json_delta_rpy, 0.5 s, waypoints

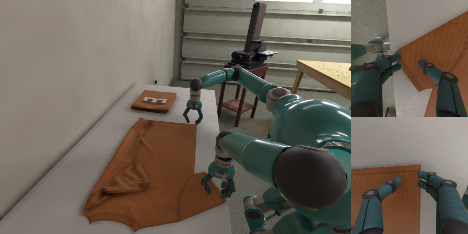R 501 -327 41, 1 0 -100, -100 0 -1, 33, tips 0 -26 146, 12 24 147, -12 25 147. L 379 178 41, 1 1 -100, 100 0 1, 35, tips 0 27 145, 12 -25 146, -12 -25 146. Base. Camera 488 673 622, 10 -87 -49, -99 -14 4

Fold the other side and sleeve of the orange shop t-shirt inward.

{"right": {"position": {"x": 0.2, "y": 0.1, "z": -21.6}, "thumb": {"thumb_x": 0.0, "thumb_y": -0.8, "thumb_z": 0.2}, "index": {"index_x": 0.0, "index_y": 0.3, "index_z": 0.1}, "middle": {"middle_x": 0.0, "middle_y": 0.3, "middle_z": 0.1}}, "left": {"position": {"x": -2.3, "y": 1.3, "z": -22.0}, "grip": 0.27, "thumb": {"thumb_x": 0.0, "thumb_y": 0.5, "thumb_z": -0.1}, "index": {"index_x": 0.0, "index_y": 0.2, "index_z": 0.0}, "middle": {"middle_x": 0.0, "middle_y": 0.2, "middle_z": 0.0}}}
